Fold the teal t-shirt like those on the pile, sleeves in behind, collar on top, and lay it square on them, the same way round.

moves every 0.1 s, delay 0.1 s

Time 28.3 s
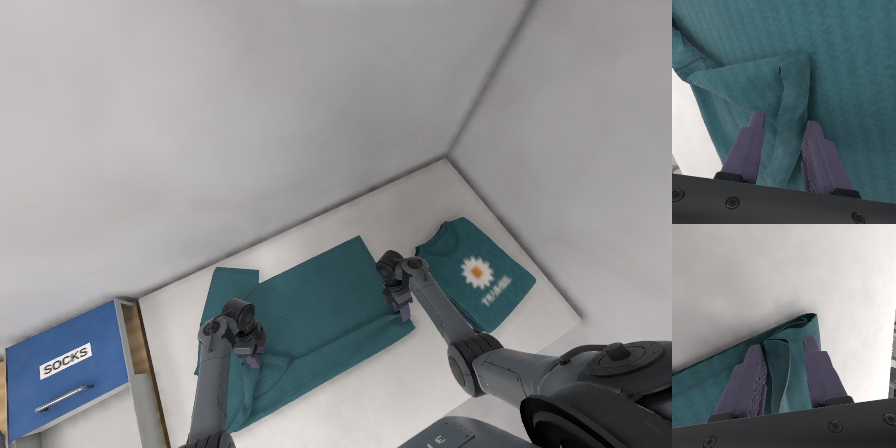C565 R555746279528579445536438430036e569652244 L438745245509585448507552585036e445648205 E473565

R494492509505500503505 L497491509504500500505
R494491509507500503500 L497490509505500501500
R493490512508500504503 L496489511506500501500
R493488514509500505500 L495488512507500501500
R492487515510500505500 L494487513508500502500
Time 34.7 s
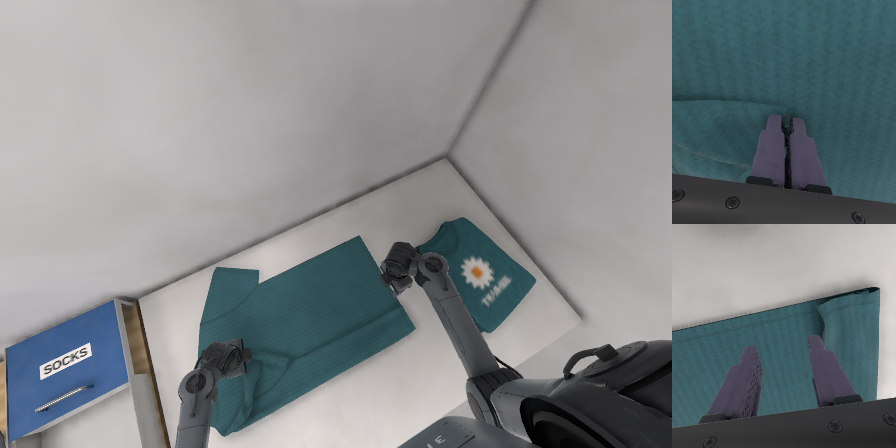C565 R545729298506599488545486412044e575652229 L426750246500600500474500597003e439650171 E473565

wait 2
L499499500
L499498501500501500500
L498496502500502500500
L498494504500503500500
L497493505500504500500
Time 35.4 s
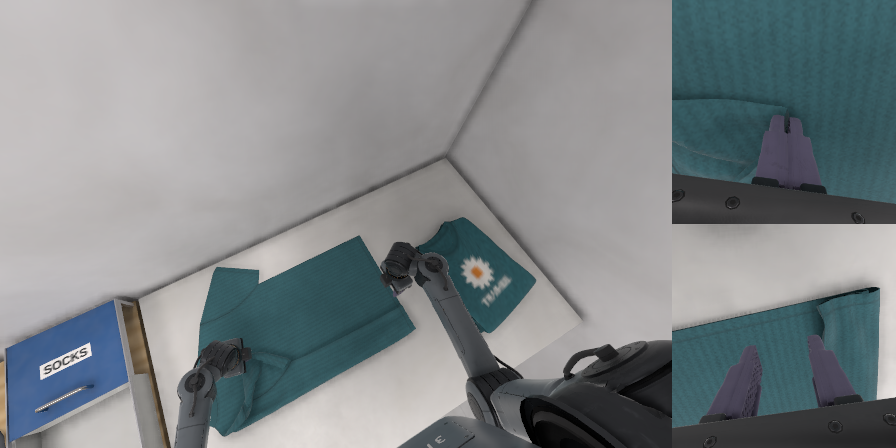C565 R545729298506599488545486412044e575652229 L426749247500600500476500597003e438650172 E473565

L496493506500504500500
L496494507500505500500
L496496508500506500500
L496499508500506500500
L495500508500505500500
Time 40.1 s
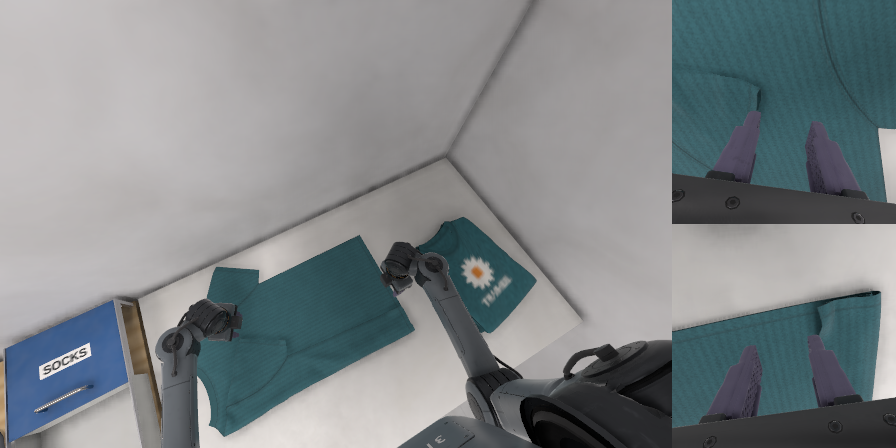C566 R546729297507599487545486412044e575652229 L423729268500600500504500600044e438650189 E473565

B548500499
B554500498
B556500498
B553500499
B545500499
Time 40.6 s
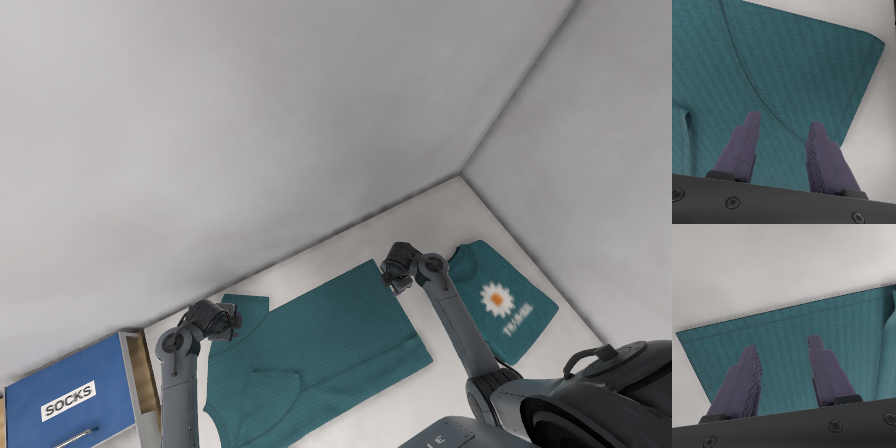C565 R545729298506599488545486412044e576652226 L422729269500600500504500600044e439650186 E473565

B534500499
B519500499
hold
hold
hold
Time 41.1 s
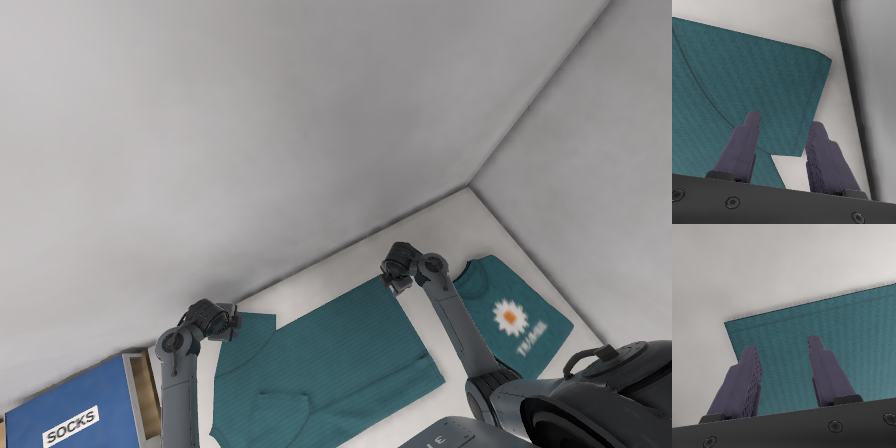C565 R545729298507599487545486412044e575652229 L423729268500600500504500600044e438650189 E473565

hold
hold
hold
E501500
E517502
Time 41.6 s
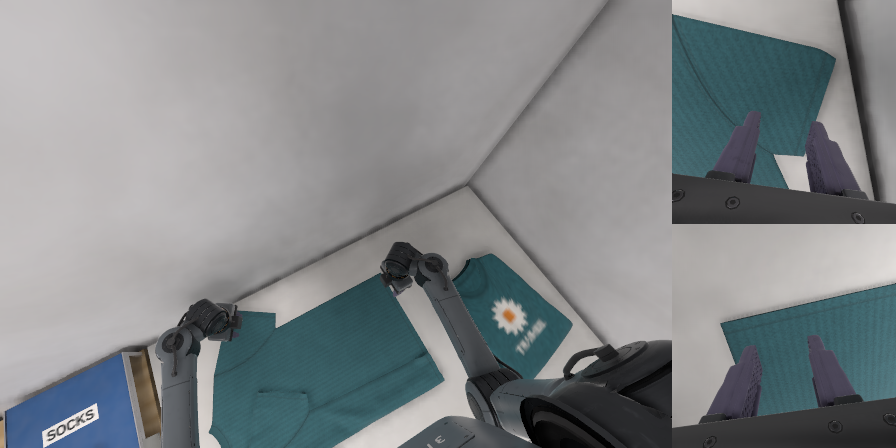C565 R545729298506599488545486412044e575652229 L423729269500600500504500600044e438650189 E473565

E545505
E574509
E591511
E587511
E563508
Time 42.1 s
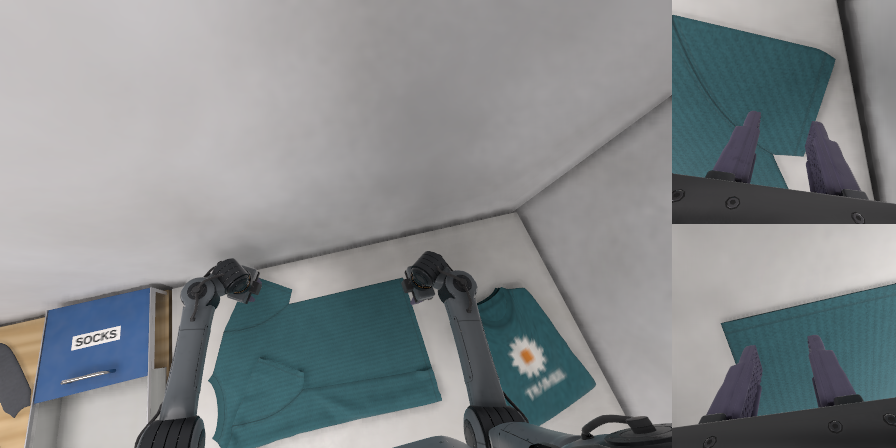C567 R562728281502599486516486402044e569652206 L437728291500600500535500594044e427649210 E490568

hold
hold
hold
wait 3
R500500501
R500501502501500500500 L499501501501501501500
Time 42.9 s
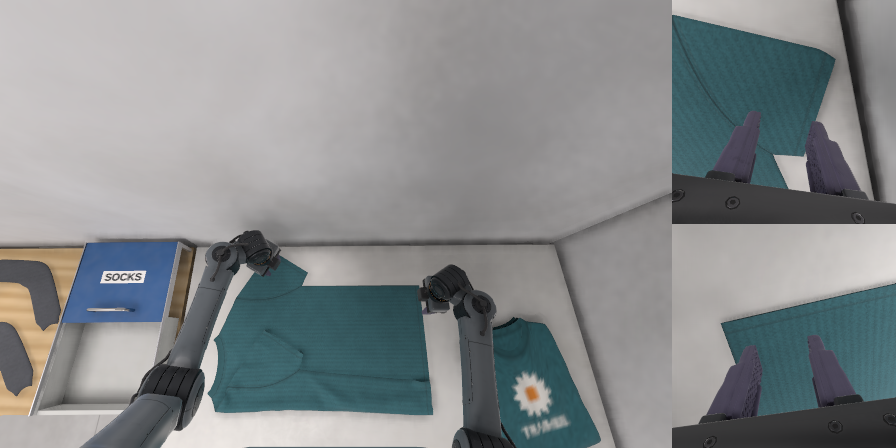C569 R569728271500599486499486401044e563651196 L447728301500600500550500587044e424649223 E500569

R499502503 L498502503502501503500
R499503503502500500500 L497503503502502504500
R499505505 L497504504503502504500
R500507506502500500500 L497506505503502504500
R499508507503500500500 L496508506504503505500
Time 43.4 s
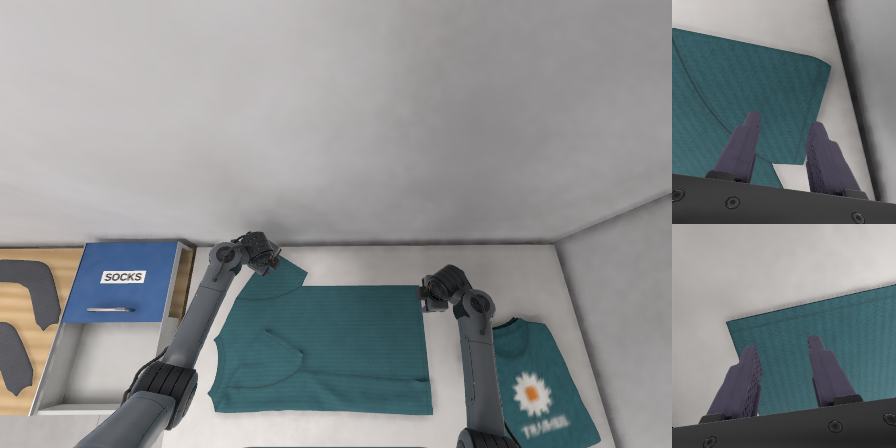C569 R569730273500599489499489401044e567651196 L446730303494600504553500585044e418648225 E500569

R499510507504500500500 L496510506504503506500
R499513507504499500500 L495512505504503507500
R500514507504499500500 L495513507505504507500
R499515507504500500500 L495514507505504507500
R499516507504500500500 L495515506504503506500
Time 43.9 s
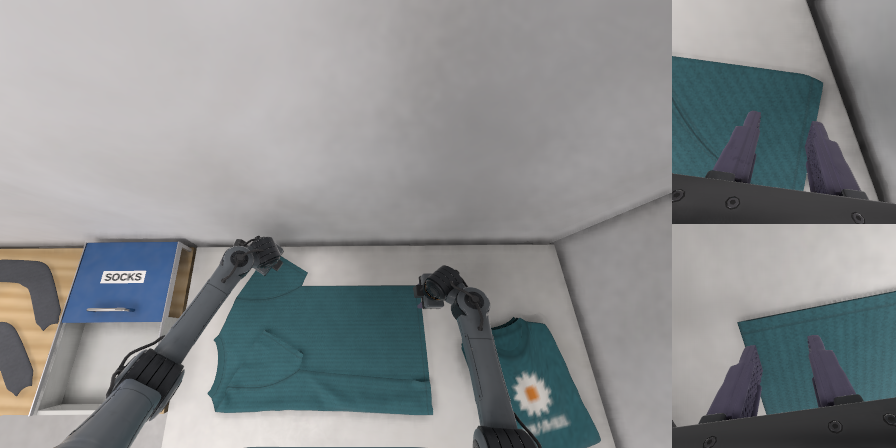C569 R568737277501600496500496400044e575650198 L443736306482598513558500581044e412644231 E500569

R500516506503500500500 L496516506504503505500
R501516506502500501500 L495516507503503504500
R500517506 L495516506
R499518504501500500500 L497516505501500501500
R499515503 L499514503
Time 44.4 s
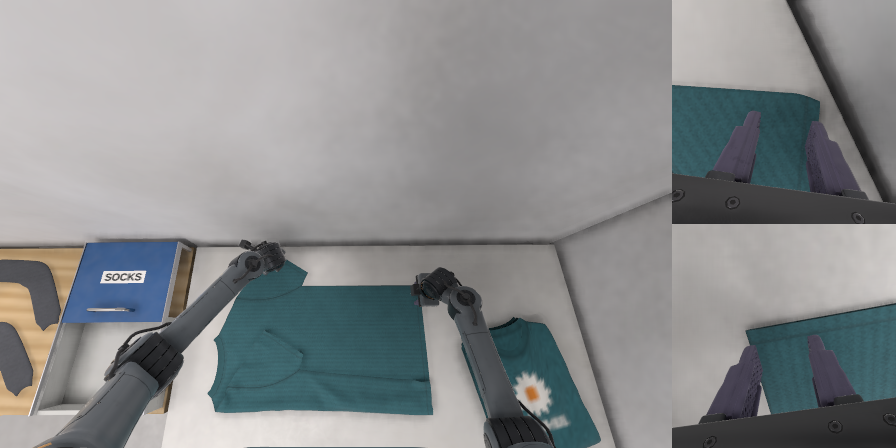C569 R568745280500600499500499400044e579650202 L440744309476595518561500579044e413643236 E500569

R500513501 L501512501
R501509500 L500509501
R500506500 L500506501
hold
R500502499500500500497 L500501500
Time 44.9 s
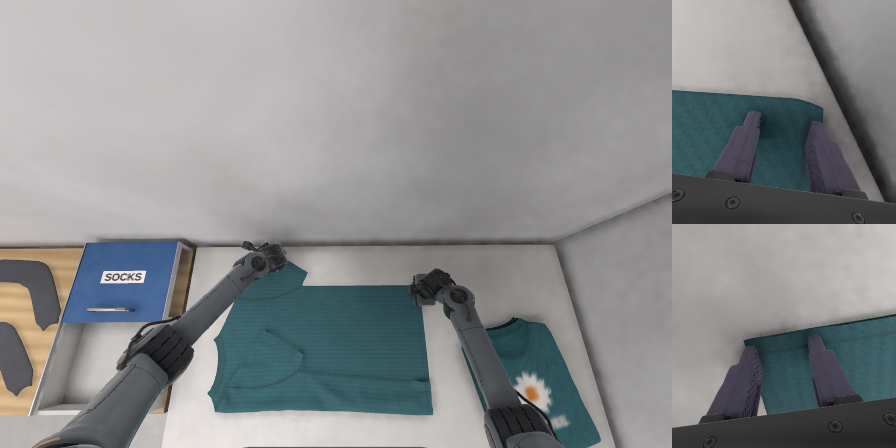C569 R568751281500600500500500400044e580650206 L440750311475595519561500579044e417643239 E500569

R500502499500500500490
R500502499500500500490
R500502499500500500504
hold
hold
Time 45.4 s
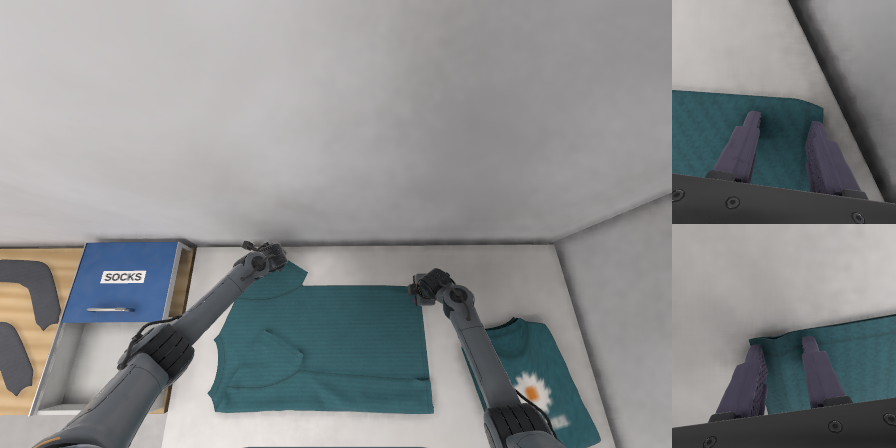C569 R568751281500600500500500400035e580650206 L440750311475595519561500579044e417643239 E500569

hold
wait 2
R500502498500500500488 L499501499500500500496
R500502497500500500490 L499502498500500500490
R500502496500500500490 L498502497
L498502496500500500490
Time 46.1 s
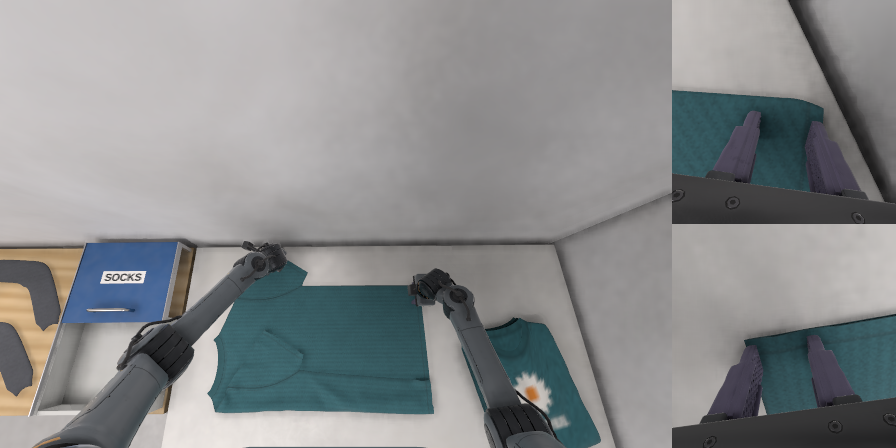C569 R568751281500600500500500400042e580650206 L440750311476595519561500579037e417643239 E500569

R499502497500500500490 L498502496500500500496
R499502496500500500490 L498502497500500500490
R499502496500500501490 L498502497
R500502496500500501490 L498502496499500500497
R500502497500500500490 L498502496
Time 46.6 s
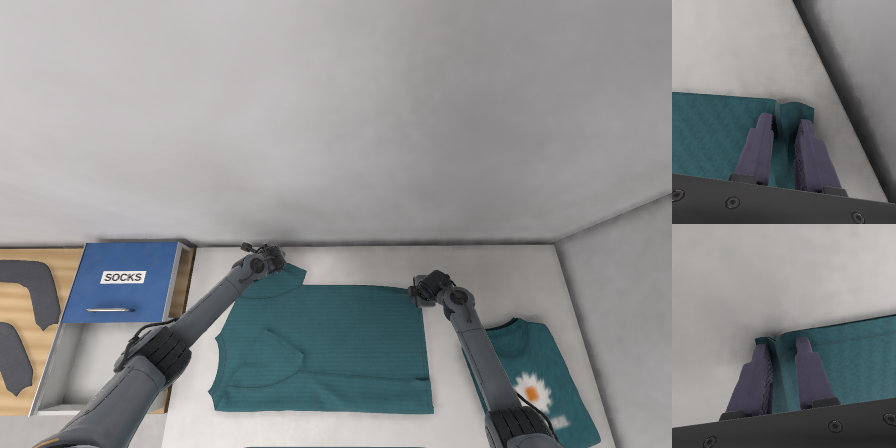C569 R568751280500600500500500400024e580650205 L439750310476595519561500579021e416643238 E500569

R500502497 L498502497500500500495
R500502496 L497502496
R500502497500500500495 L497502496500500500496
R499502496 L497502496
R499502497500500500497 L498502497499500500496
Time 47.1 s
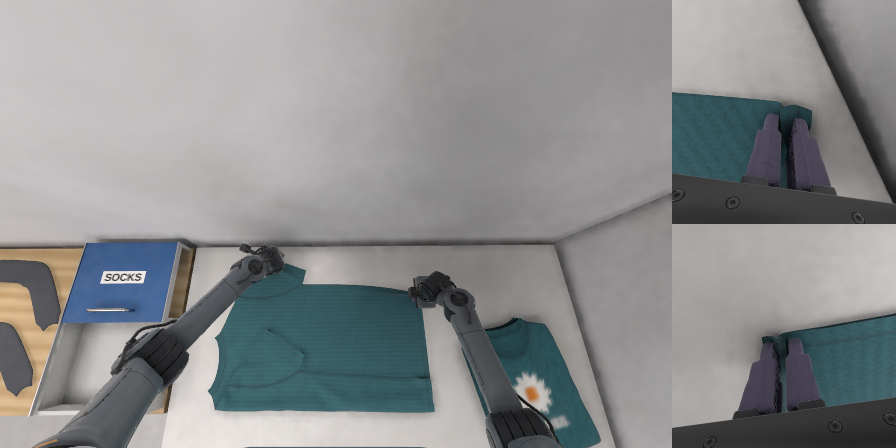C569 R568751279500600500500500400011e580650204 L439750309476595519561499579013e415643237 E500569

R500502496 L497502496
R500502496500500500497 L498502496500500501497
L498502496
R500502496 L498502496
R500502495 L497502496
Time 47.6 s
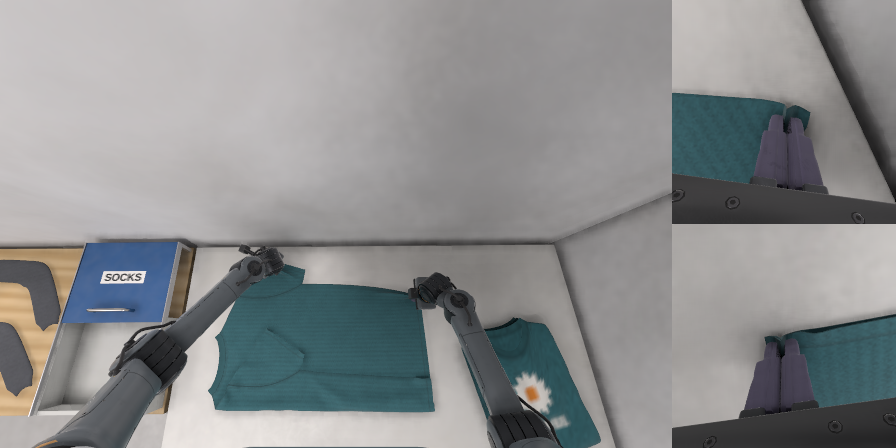C569 R568751278500600500500500400005e580650203 L438750308476595519561500579005e414643237 E500569

L497502496
R499502496499500500490 L498502496499500500490
R499502497
L499502498500500500500
hold
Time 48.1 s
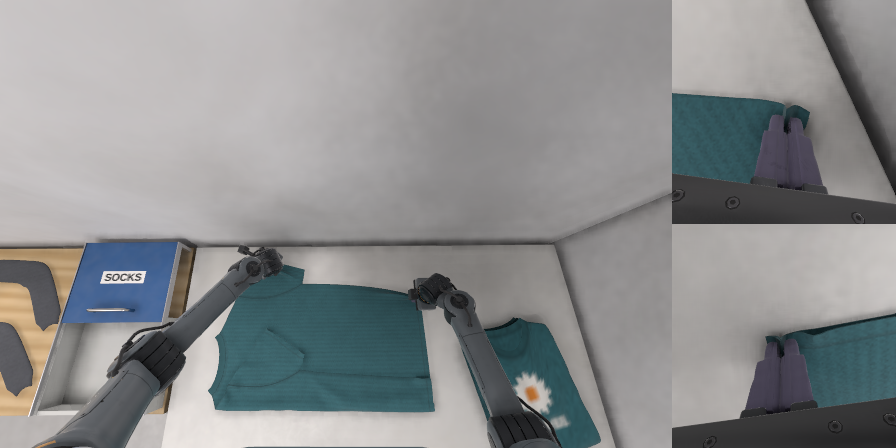C569 R568751277501600500500500400004e580650203 L437750307476595519561500579004e414643236 E500569

hold
R500500497501500501500 L499498495
R500498497 L499493493500499500500
R500496497501500500500 L499490492501498499500
R499495499 L500488494501498499500
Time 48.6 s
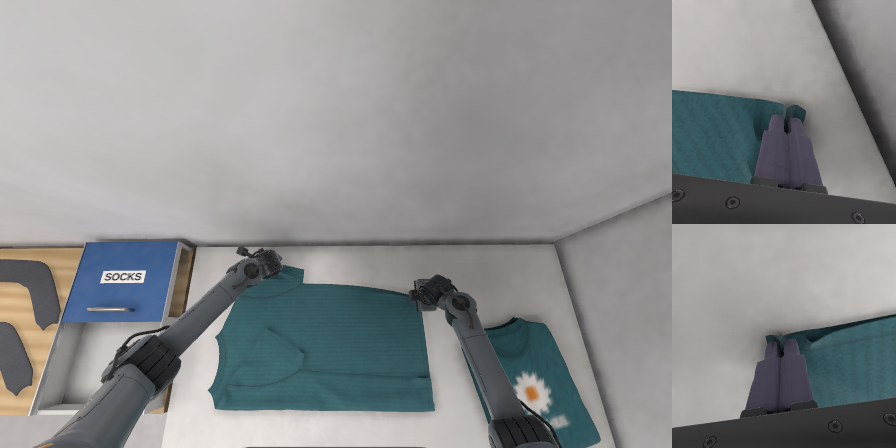C569 R568750277500600501500501400004e581649201 L437748305476595519560499580004e410643233 E500569

R500495498501500500500 L500487493501498499500
R500495498502500500500 L501487492501498499500
R500495497502500500500 L500487490501498499500
R500495497502500500500 L500487490502497499500
R500495497503500500500 L500486489503496498500
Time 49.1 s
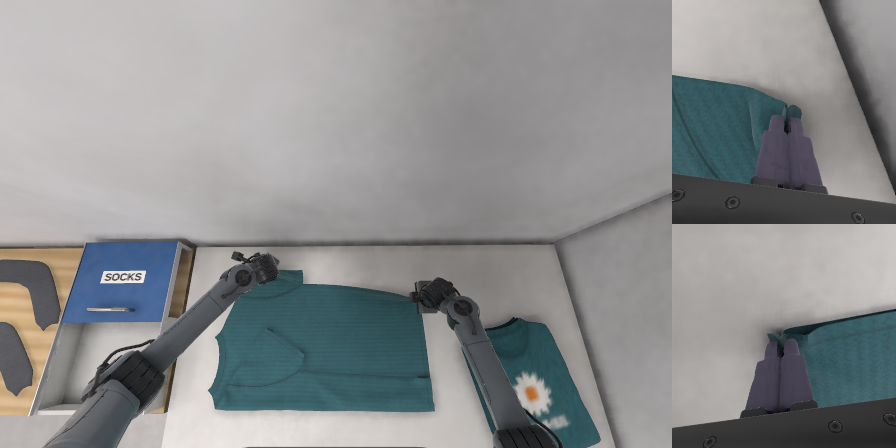C569 R568747276500600504500504400004e582649198 L437741301477595521557496582004e406643228 E500569

R500494496503500500500 L500486488503496498500
R501494495503500500500 L500485487503496498500
R501495495504500500500 L500485487503495498500
R501495495504500500500 L500485485503495498500
R500495494504500500500 L500484484503495497500
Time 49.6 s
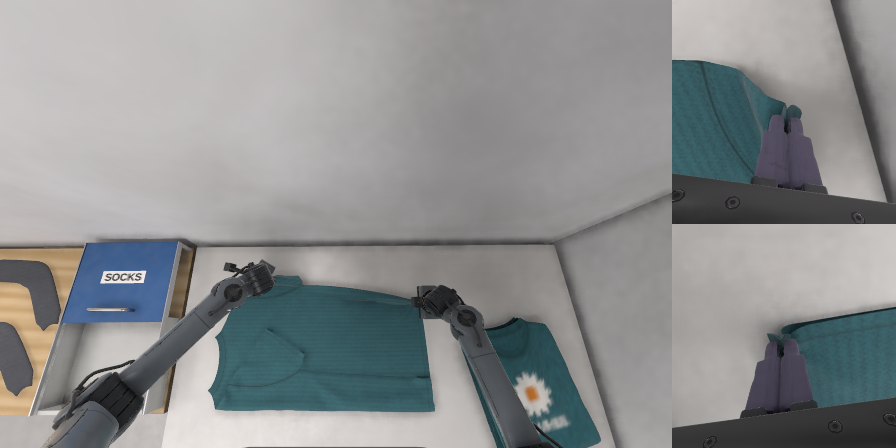C569 R568744273500599510500510401004e585647192 L437733294479595524550489586004e398641219 E500569

R500495493504500500500 L499484484503495497500
R500495494504500500500e503496486 L500484484503495497500e489495480
R501495494504500500500 L501484483504494497500e488493482
R500495494505500500500 L500484482504494497500e485491485
R500495494505500500500 L500484482504494497500e483489487
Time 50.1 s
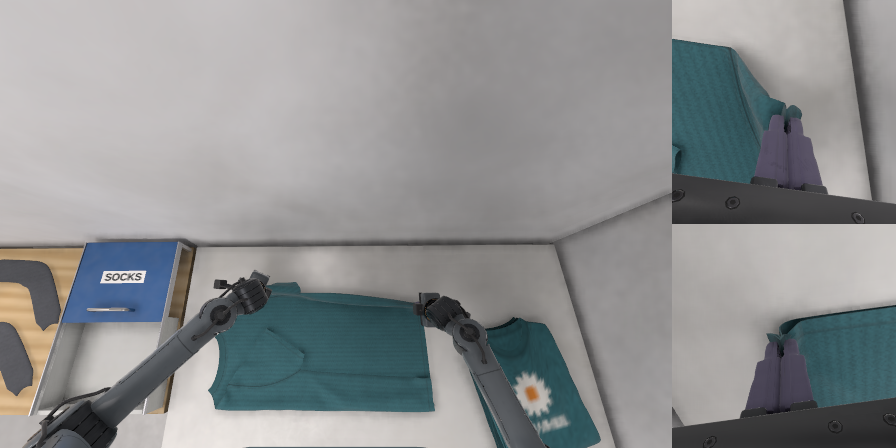C569 R568742270500598518500518402004e587645184 L438723285482594528540481590004e391638208 E500569

R500495493505500500500 L500483482505493497500e483487488
R500495494505500500500 L500482481505492496500e481485490
R500496494505500500500 L500482480505492496500e479483496
R500496494506500500500 L500484481505493497500e479482501
R500496493506500500500 L501486480505493496500
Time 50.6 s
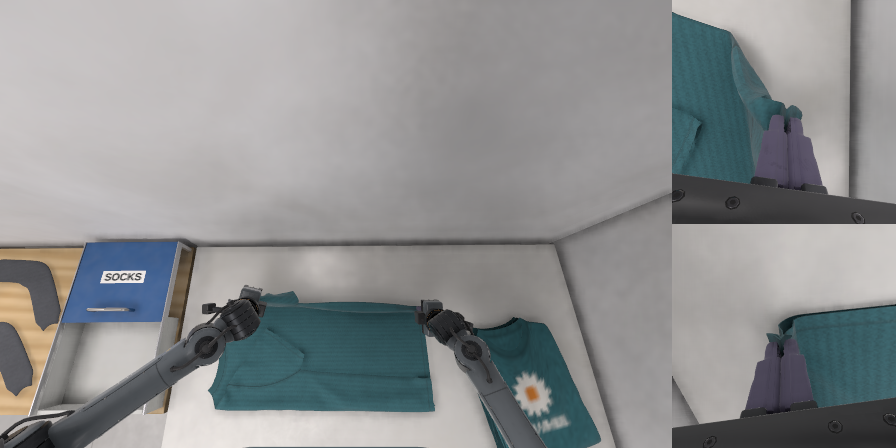C569 R568738266500596528500528404004e592640176 L438713273484592535524469592004e379629203 E500569

R501498492506500500500 L501491480505492496500
R500499493506500500500 L500495480505492496500
R500500493506500500500 L500499481505492496500
R500501493505500500500 L500503480505492496500
R500502493505500500500 L499506480505492497500
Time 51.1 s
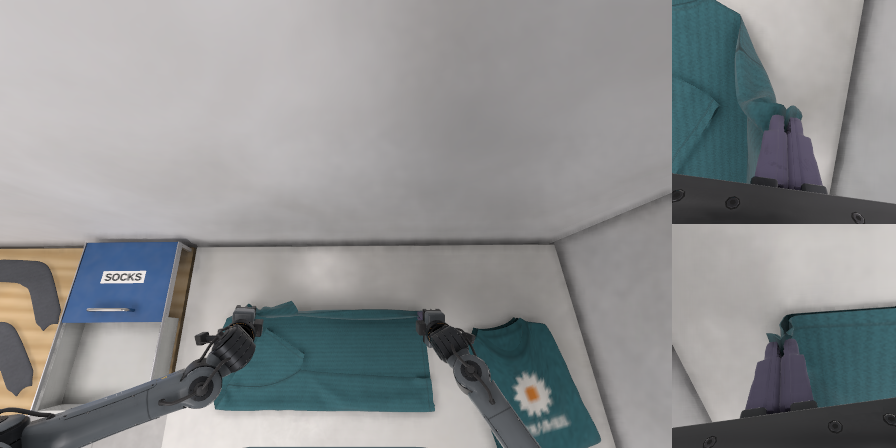C569 R568738262500593537500537407004e594637171 L438710263486590541509460591004e373623208 E500569

R500502493506500500500 L499508481505492497500
R501503493506500500500 L500511481505492497500
R501504493505500500500 L500514480505493497500
R500505493505500500500 L500517481505493496500
R500504494505500500500 L500519481505493496500
